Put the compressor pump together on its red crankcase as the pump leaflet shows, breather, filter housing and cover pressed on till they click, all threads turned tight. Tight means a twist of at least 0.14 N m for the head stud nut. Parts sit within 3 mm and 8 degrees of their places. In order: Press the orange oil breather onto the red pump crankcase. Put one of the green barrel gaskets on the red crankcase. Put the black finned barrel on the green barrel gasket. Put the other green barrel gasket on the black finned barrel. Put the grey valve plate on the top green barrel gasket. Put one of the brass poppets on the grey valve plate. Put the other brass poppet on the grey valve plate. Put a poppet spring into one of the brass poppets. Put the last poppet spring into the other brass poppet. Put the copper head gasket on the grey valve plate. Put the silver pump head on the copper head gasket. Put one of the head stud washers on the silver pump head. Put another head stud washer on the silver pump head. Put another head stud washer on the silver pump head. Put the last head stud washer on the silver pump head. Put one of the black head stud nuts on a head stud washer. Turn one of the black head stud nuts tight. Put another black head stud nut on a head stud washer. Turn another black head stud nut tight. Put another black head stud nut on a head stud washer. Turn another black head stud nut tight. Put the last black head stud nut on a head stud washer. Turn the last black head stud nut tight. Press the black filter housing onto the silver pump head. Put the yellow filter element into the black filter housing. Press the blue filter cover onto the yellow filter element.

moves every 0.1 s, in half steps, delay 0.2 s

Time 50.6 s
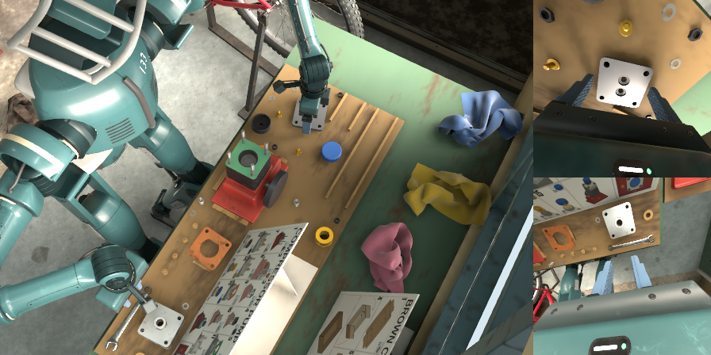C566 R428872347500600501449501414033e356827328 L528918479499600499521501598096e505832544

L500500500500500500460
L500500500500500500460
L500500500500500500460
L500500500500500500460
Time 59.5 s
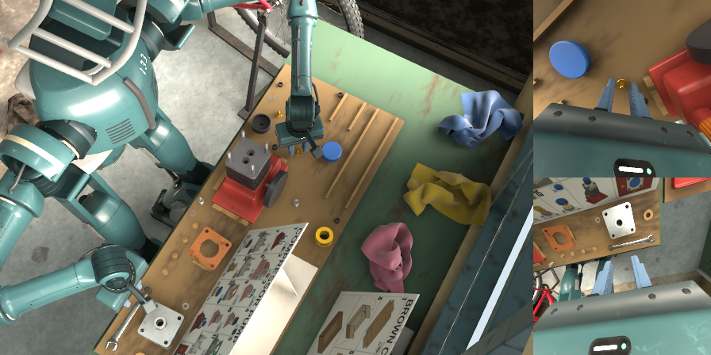C566 R428872347500600501449501414033e356828328 L519916452500600499403500475025e516830521

hold
hold
hold
hold
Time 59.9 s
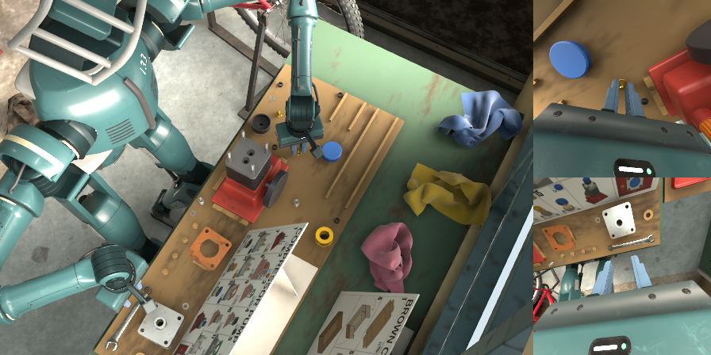C566 R428872347500600501449501414033e356828328 L519916452500600499403500475007e516830520

hold
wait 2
L500474500
L498444499e496468511
L492410498
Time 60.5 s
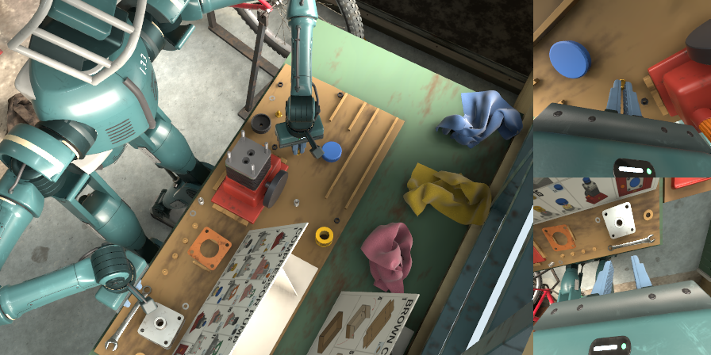C566 R428872347500600501449501414033e356828328 L519915453500600499403500475006e516829521

L482390497
L469382493
L457378489e491450508
L447380482e493444496
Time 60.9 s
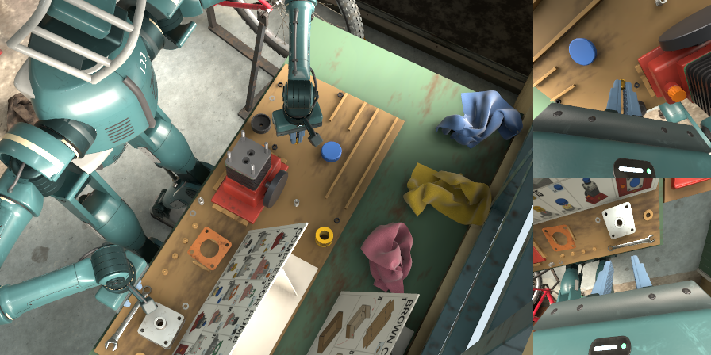C566 R428872348500600501449501414033e356827328 L516894452500600499403500475006e514820525

L438386477e495444484
L432394469e497444470
L430402464e496444457
L432416454e496446444
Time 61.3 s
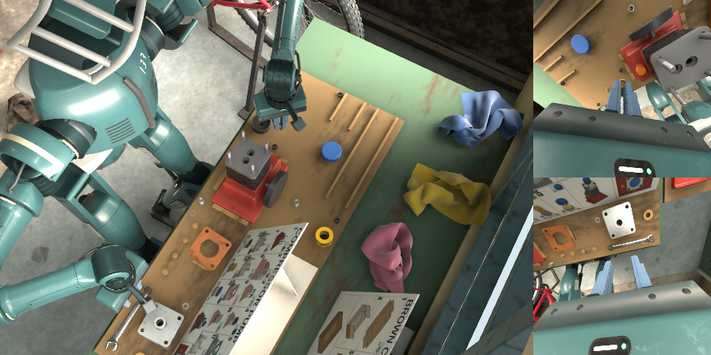C566 R428872347500600501449501414033e356827328 L504870448500600499403500475006e513808522

L441436448499500502500e496454438
L460466448
L477498453
L491536462
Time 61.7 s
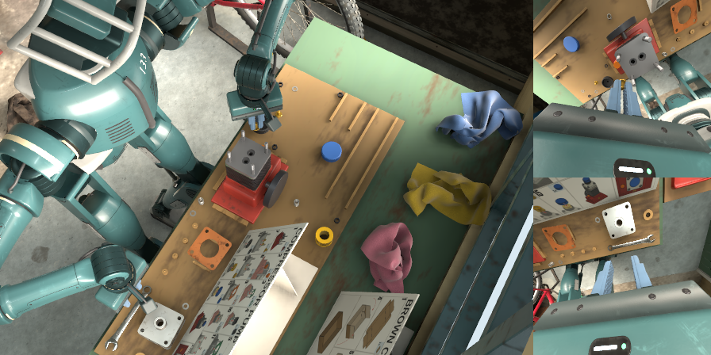C566 R428872347500600501449501414033e356827328 L492856438500600500403500475006e512799510

L499564470
L501570482
L502560492
L501534498
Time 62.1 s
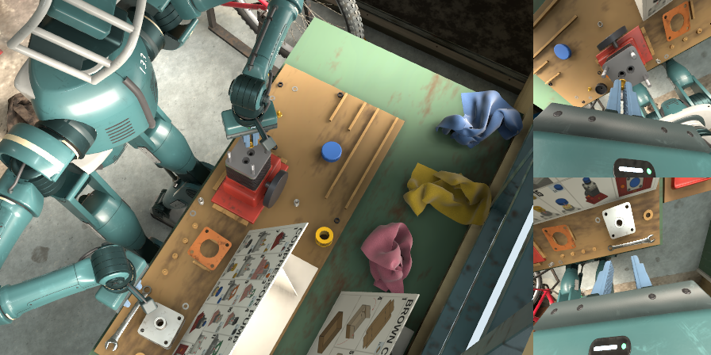C566 R428872347500600501449501414033e356827328 L491867431499600500403499475006e515803502

hold
L500500500
L500500500
L499502502
L498512508e499498502
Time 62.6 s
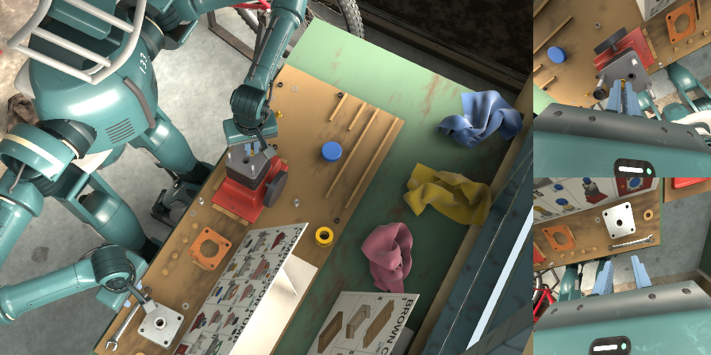C566 R428872347500600501449501414033e356827328 L491871431500600499403499475006e515805501

L496522513502500501500
L497524510
L499522504
L500512500
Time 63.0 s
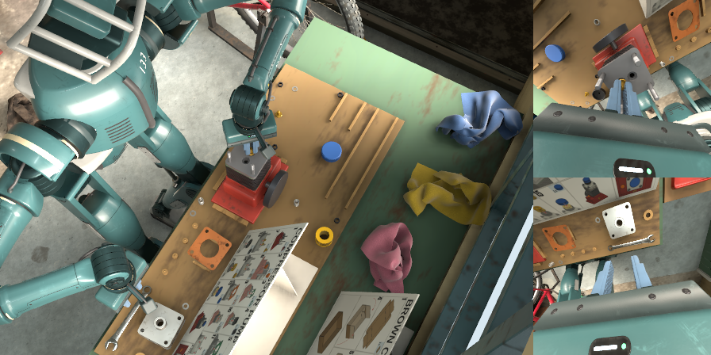C566 R428872347500600501449501414033e356827328 L490875433499600500403499475006e516806502

hold
L500502500
hold
L500502500500500500511
hold
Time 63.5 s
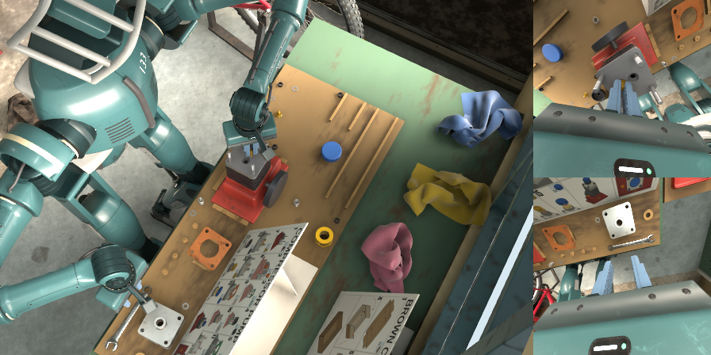C566 R428872348500600501449501414033e356827328 L490876433499600500403499475006e516807502

hold
hold
L500496500
L500476500
L500452500500500500508
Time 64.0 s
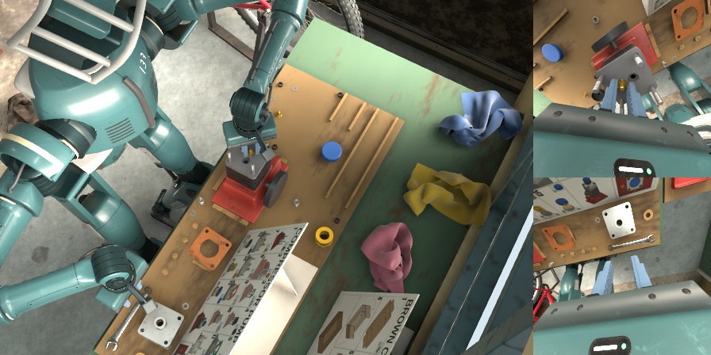C566 R428872347500600501449501414033e356827328 L490876433499600500403499475017e516807502

L504428501
L506414506
L514410515e482462530
L523418526
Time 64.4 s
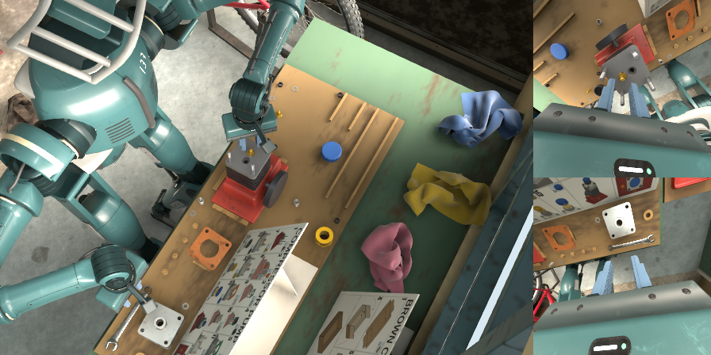C566 R428872347500600501449501414033e356827328 L491863433499600500403499475025e514801504

L534444538
L541476550
L547514565
L550546576
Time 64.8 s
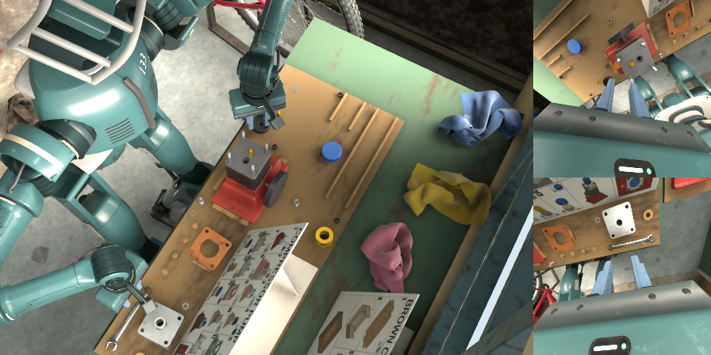C566 R428872347500600501449501414033e356827328 L497851441499600500403499475025e512799514

L546574581e488550586
L538590581e483552583
L528600580e478556579
L521606575
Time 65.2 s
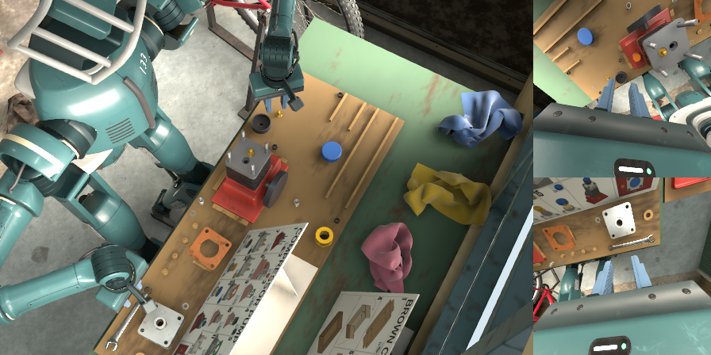C566 R428872347500600501449501414033e356827328 L507864457499600500403499475025e509809532

L514610571
L504612568
L495610563
L489606555
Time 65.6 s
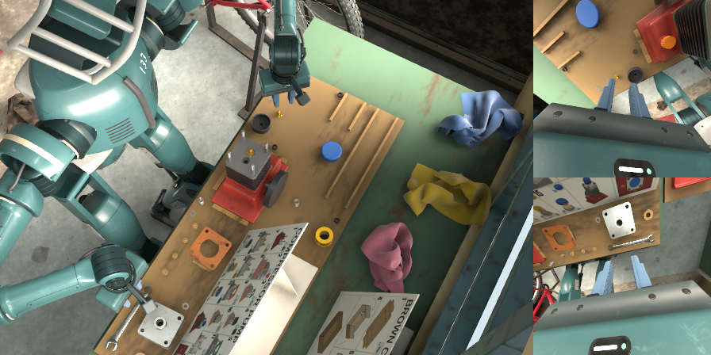C566 R428872347500600501449501414033e356827328 L510887472499600500403499475025e504821546

L488586538
L489562524e491512510
L493532510
L499510504
